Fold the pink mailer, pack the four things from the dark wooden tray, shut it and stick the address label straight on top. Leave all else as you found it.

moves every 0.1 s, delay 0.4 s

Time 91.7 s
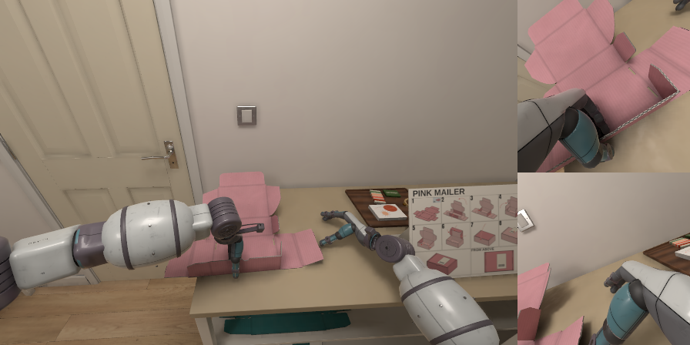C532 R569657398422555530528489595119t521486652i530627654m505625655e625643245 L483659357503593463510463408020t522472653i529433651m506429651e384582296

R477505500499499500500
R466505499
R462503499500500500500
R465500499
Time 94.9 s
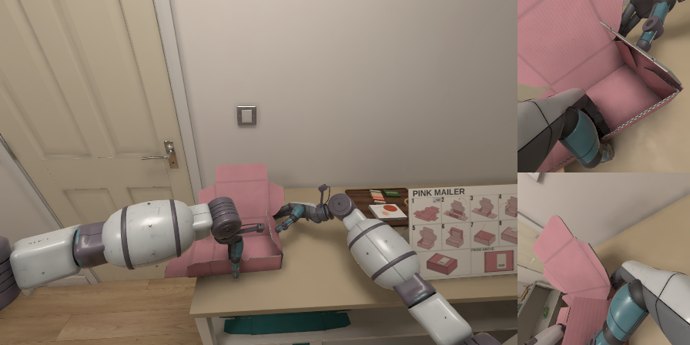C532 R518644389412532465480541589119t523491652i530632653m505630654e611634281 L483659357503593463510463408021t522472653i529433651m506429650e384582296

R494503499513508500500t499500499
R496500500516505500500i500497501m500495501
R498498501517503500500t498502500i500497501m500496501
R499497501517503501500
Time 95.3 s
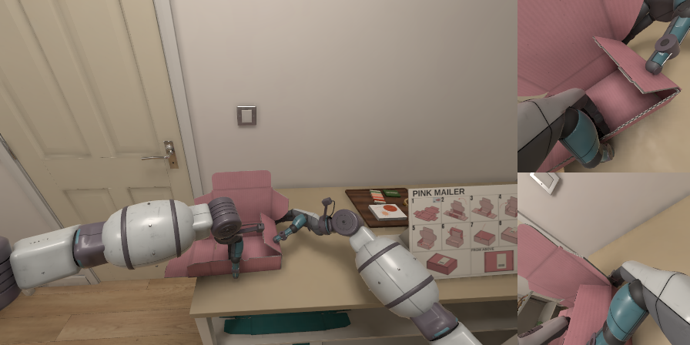C532 R517644382408535480491532594119t523492652i530632652m506634654e617639267 L483660357503593463510463408020t522472653i529433651m506429650e384582296

R499499501517503501500t497503501
R501504500513506500500i500497501m500500501
R503508501508509500500t496503501m500502500
R505514501500512501500t495504501
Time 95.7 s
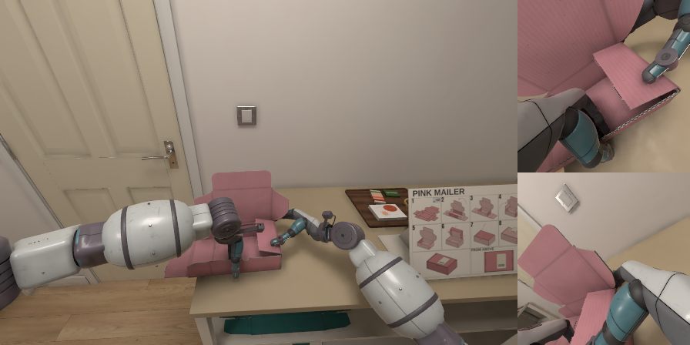C532 R516643382408538493497509600119t524490651i530631653m506629655e616643259 L483660357503593463510463408021t522472653i529433651m506429650e384582296

R507518501495514501500
R506517501495512500500t494503500
R505515502496509500500i500501500
R502511503498505500500t492502500
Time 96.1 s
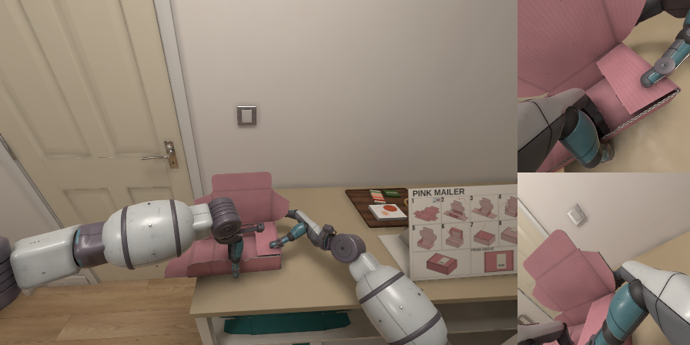C532 R517644382408537509509496600119t524490652i530629654m506630655e613649249 L483660357503593463510463408021t522472653i529433651m506429650e384582296

Rt490503500i500501500
hold
Rt488503499
Rt488503499
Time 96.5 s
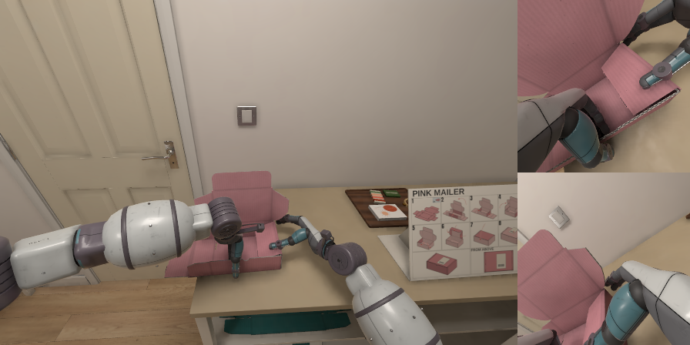C532 R519647382409537519521503598119t527490652i530629654m506630655e607654243 L483660357503593463510463408021t522472653i529433651m506429650e384583296

Rt488503499 L499513498
Rt487503499 L499508496t500501500i500486504m500488504
L499499493t500506500i500479504m500486504
L499481494t500510500i500477503m500481503
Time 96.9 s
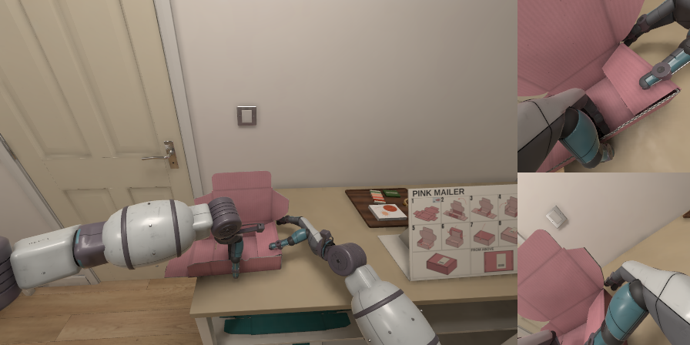C532 R519647382409537519522504598119t525490652i530628654m506630655e605654243 L483660357503593463510463408021t522472653i529433651m506429651e384583296

Rt486503499 L500462497t500510500i500474502m500478502e495481503
Rt485504499 L504454503500505499500i500483500e497475506
L509460507503510499500i500492500
Rt486504499 L512476510504515499500
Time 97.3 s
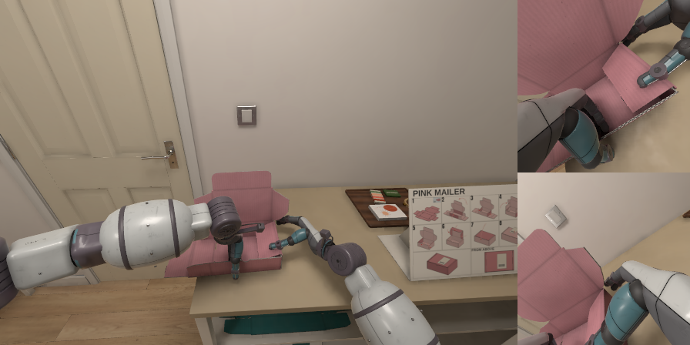C532 R519647381409537519522505597119t525490652i530628654m506630655e605654242 L483656354503592461510461408041t522477653i529416655m506415654e383581295

L514490511505517499500
Rt486504499 L514498512506518498500
L515498512506518497500
Rt485505500 L514498511506518497500e502498502
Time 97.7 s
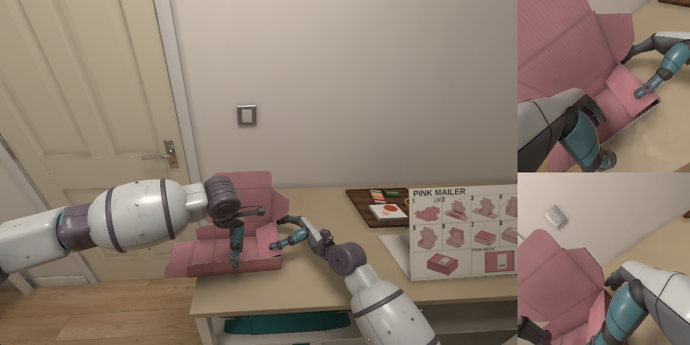C532 R519647382409537519522505597119t523490651i530628654m506630655e605654242 L485640356500593464500464407063t522483653i530400655m506401655e382574297

L514499510507519498500e502497502
L513499510507519498500
L513499510507518497500
L513499510506518497500
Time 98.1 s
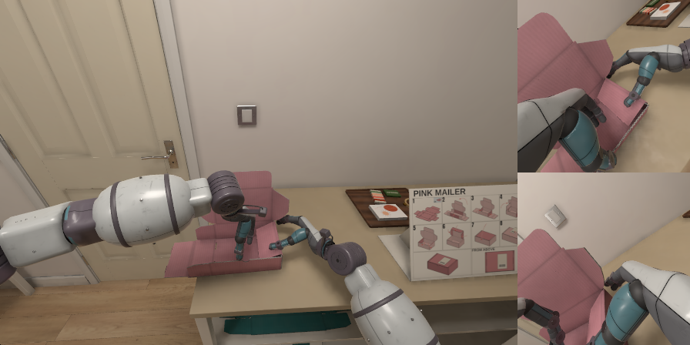C532 R519647382409537519522505597119t523489651i530628654m506630655e605654242 L491638361494596473474473407063t522484653i530400655m506400655e384573299

R501508502 L513499509506518497500
Rt486505499 L512499508507518497500
Rt485505499 L512499508507518498500e500499501
Rt484505499 L511499508506518498500e501497502
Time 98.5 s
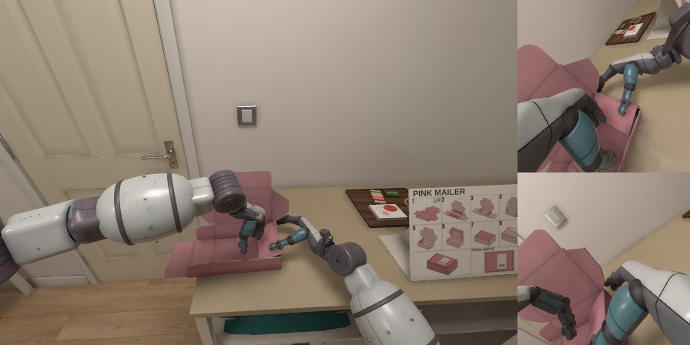C532 R519647382409537519522505597119t522489652i530628654m506630655e605655242 L497637366491599487446484417063t522484653i530400655m506400655e385573300

Rt485505499 L511499508506518498500
Rt486505499 L511499507506518497500
Rt488505499 L510500506506519497500
Rt490505499 L509500507506519498500
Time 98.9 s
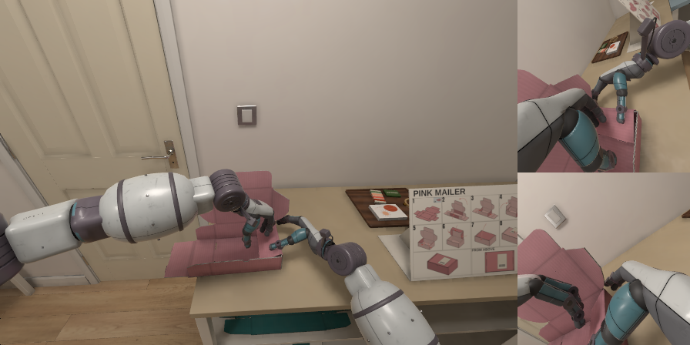C532 R519647381409537519522505597119t521489652i530628654m506630655e605654242 L502636369491600498428492431063t522484653i530400655m506400655e386572300

Rt493504500 L509500507506518498500
Rt495504500 L509500506506518497500
L508501506506518497500
Rt498503500 L508509507506517498500e506507502
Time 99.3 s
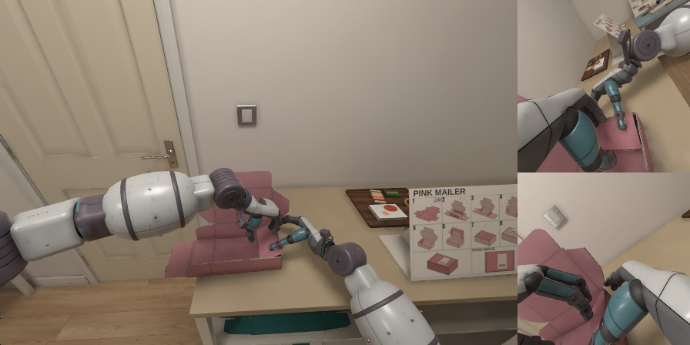C532 R519647381409537519523505597119t521489652i530628654m506630655e604655242 L506635372495599509411500454063t522484653i530400655m506400655e387572301

Rt497503500 L509521507505515498500e510512502
Rt494503500 L509528506503510499500
L507528505
L504519503
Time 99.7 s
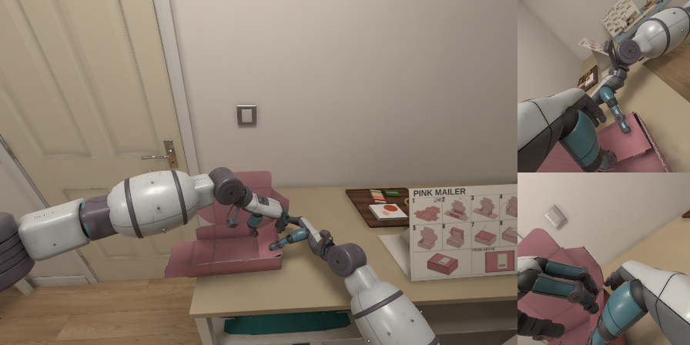C532 R519647381409537519522504597119t524489652i530628654m506630655e605655241 L510635375502598519402506479063t522484653i530400655m506400655e388574301

L502508501
hold
hold
hold
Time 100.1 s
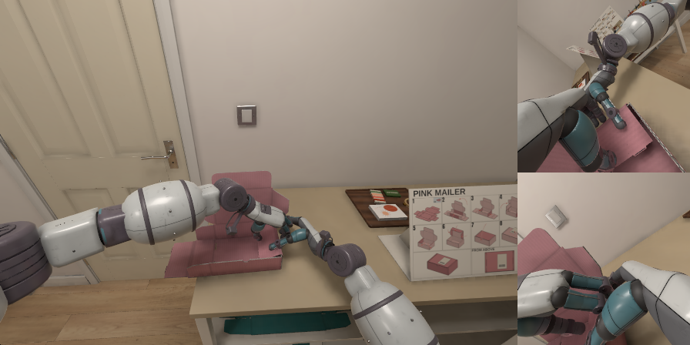C532 R519648381409537519522504597119t526488651i530628654m506630655e605654241 L513646377506597522401508491063t522484653i530400655m506400655e392580302

hold
hold
L500501501
hold
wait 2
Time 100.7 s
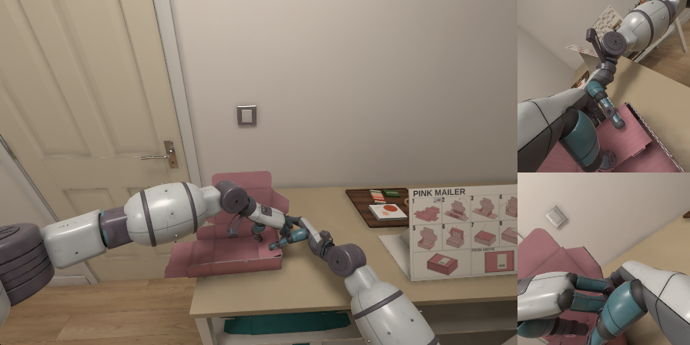C532 R519648382409537519522503597119t526489652i530628654m506630655e605654241 L513646378506597522401508491063t522484653i530400655m506400655e393581302

L502506502502500500500t500494500i500504500m500504500
L503511504503500499500t500493500i500505500m500505500
L503511503t500493500i500505500m500505500
L502507503501499500500i500506500m500505500
L503506502t499501500i500506500m500505500
R501504501500500500500 L503506502i500506500m500505500
R503501500496503500500t497502500 L503506502i500506500m500505500
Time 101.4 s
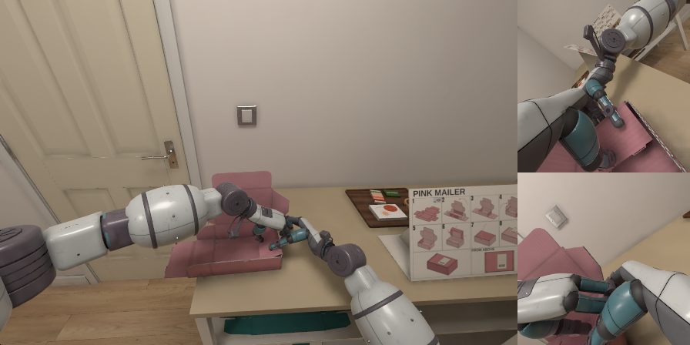C532 R519648382409537519522503597119t525489652i530628654m506630655e605654241 L514649379506597525401509491055t522480653i529404655m506404655e394584302

R506498499493506501500t494502500 L502506501i500506500m500505500
R508495498491508502500t496501500 L503506500i500506500m499505500
R507494497491508503500t498497500 L502505501i500501500m499505500
R504496498494505502500t499495500 L502505501t501492499i500504498m500501499
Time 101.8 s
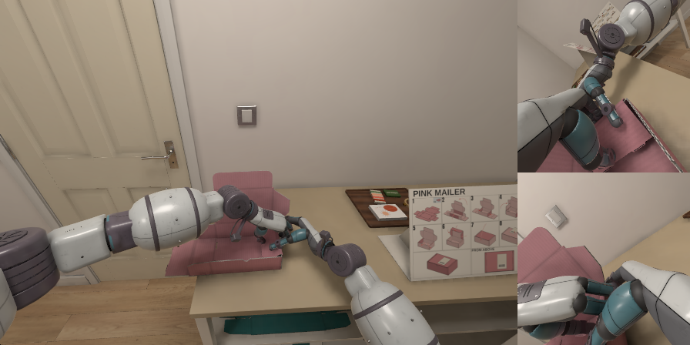C532 R519648382409537519522504597119t524490652i530628654m506630655e605654242 L515650379506597525401508490049t522480653i529411655m506409654e395584302

Rt498496500 L502506501i500503499
Rt500498500 L503506501t501491499i500505499m500500499
Rt503499500 L503505501t500494500m500501500
L502504501i500504500
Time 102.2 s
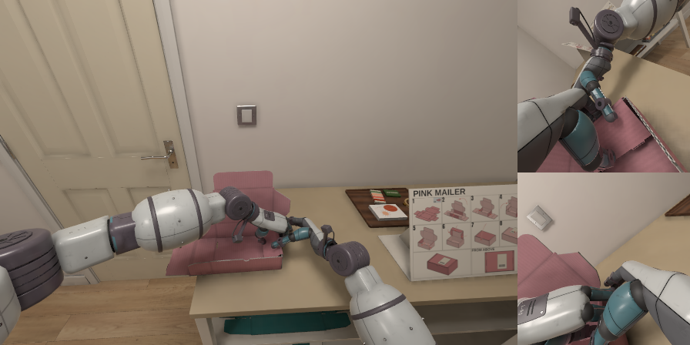C532 R523646380410537524533518593119t519490652i530628654m506630655e597658238 L516652380506597525401508490044t521480653i529416655m505416655e396585302

L502505501t500495499i500504499m500503500
L502504501t500494499i500505499m500503500e502499502
L502502501t500493499i500506499m500504500
L502500501t500494499i500506499
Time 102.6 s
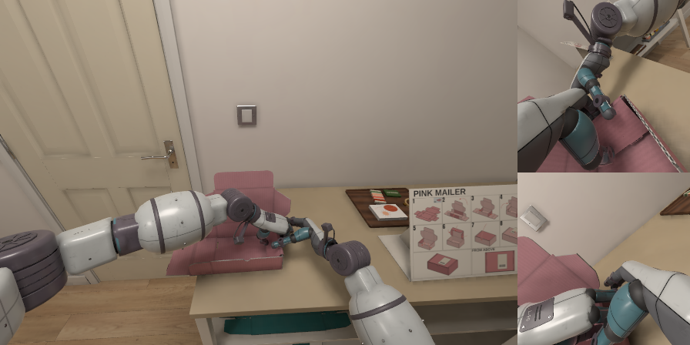C532 R523646380410537525533519593119t520487652i530628654m506630655e597658238 L517654380506597525401508490036t522474653i529420654m506416654e397586302

L503500501t500492499i500506499m500503499
Lt500491499i500507499m500503500
L502500500t500491499i500507499m500503500
Lt500491498i500508498m500504499
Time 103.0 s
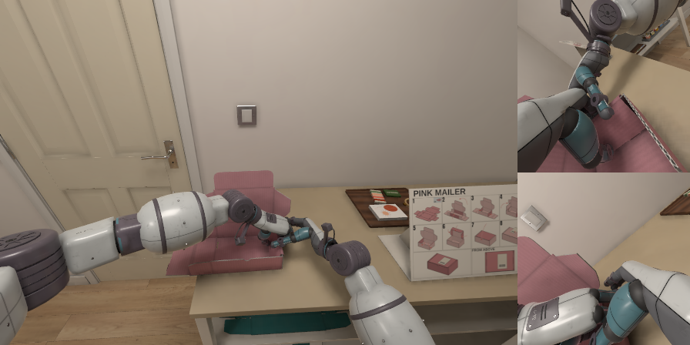C532 R523645380410537524533518593119t521486652i530628654m506630655e597658238 L518655380506597525401508490029t522471652i529423654m506419654e398586303

Lt500489498i500509498m500505499
Lt500487497i500510497
Lt501486497i500510497m500504499
Lt501485497i500512497m500505499
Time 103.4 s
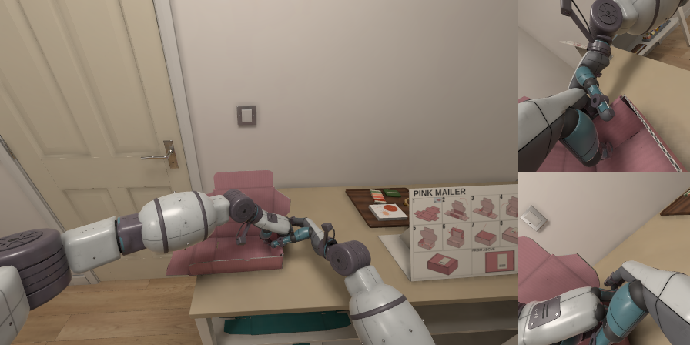C532 R523645380410537525533518593119t521486652i530628654m506630655e597658238 L519655380506597525401508490022t522467652i530426654m506423654e398586303

Lt501484496i500512496
R500500499 Lt501483496i499513496m500506499
R500499498 L500501499t501481495i499514495m501506498
hold
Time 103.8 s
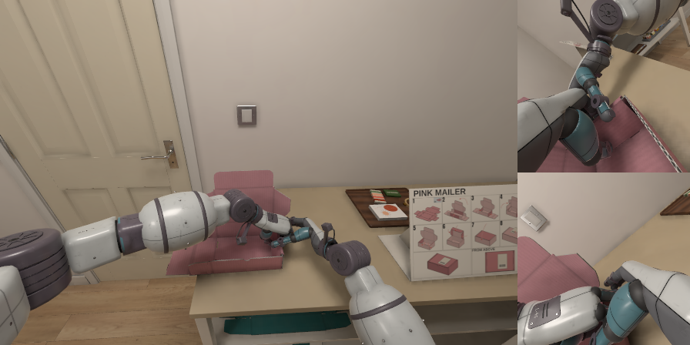C532 R523645380410537524533518593119t521486652i530628654m506630655e597658238 L519655380506597525401509490018t521465652i530428654m506425653e398586303

Lt501480494i500515495m500506498
R500500500
Lt501480494i499514495m500506498
Lt501482494i499512495m500505498
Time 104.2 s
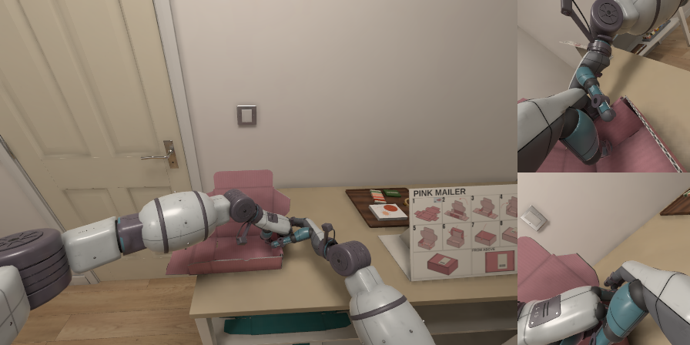C532 R523645380410537524533518593119t521486652i530628654m506630655e597658238 L519655380506597525401509490014t521464653i530430654m506428654e398586303

R499500501503498499500
R497501503508494498500 Lt501489497i500508497m500503499
R496501504510492497500 Lt501495499i500504499m501501500
R497502503510492497500 Lt500496499i500503499
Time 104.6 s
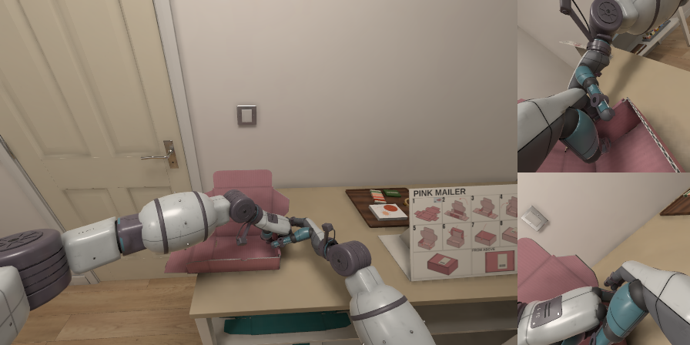C532 R523645380410537524533518593119t521486652i530628654m506630655e597658238 L519655380506597525401509490005t521458651i530434653m506431652e398586303

R498504502507495499500 Lt500497499m500501500
R500507501 Lt500497500
R500510500501500500500t496501500
R500511500t493502500 Li500503500
